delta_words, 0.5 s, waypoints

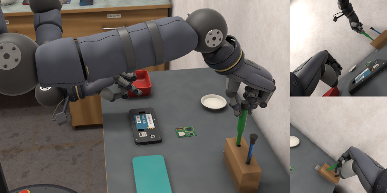R 200 451 626, 2 100 1, 97 -2 25, 2, tips 15 34 124, 16 57 125, 6 45 63, -10 43 56, -22 42 51. L -24 534 822, 85 49 19, -51 86 6, 0, tips 21 -44 80, 18 -48 125, 6 -43 74, -10 -40 67, -22 -39 60. Base. Camera 1489, 0 56 83, 100 1 0

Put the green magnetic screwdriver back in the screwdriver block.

R down 5 close 2t504528488i506472486m500500501r500499500l500500500 L right 0t500500499i500500500m500500500r500500500l500500500 B500500500
